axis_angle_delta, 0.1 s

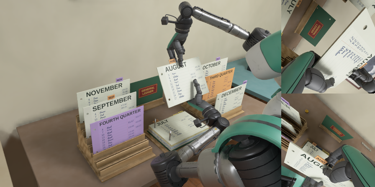R 509 -157 358, -51 11 -86, 84 -18 -52, 0, tips 16 39 124, 23 52 125, 6 53 124, -10 43 56, -22 42 51. L 451 -185 279, 47 -32 82, -84 13 53, 13, tips 15 -31 124, 21 -58 126, 4 -60 125, -12 -60 122, -27 -62 109. Base. Camera -27 659 738, 60 -64 -48, -72 -69 2

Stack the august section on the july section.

right position: 0.0 0.0 0.1; gripper: 0.0; thumb: 0.6 3.1 -1.6; index: -0.4 -1.6 -0.7; middle: -0.1 -1.1 -0.5; ring: 0.0 0.0 0.0; little: 0.0 0.0 0.0
left position: 0.0 0.0 0.0; rotation: 0.84 0.47 -0.29 0.1; gripper: 0.5; thumb: 0.0 -0.4 0.0; index: 0.0 0.6 0.0; middle: 0.0 0.5 0.0; ring: 0.0 0.5 0.0; little: 0.0 0.5 0.0
base: 0.0 0.0 0.0
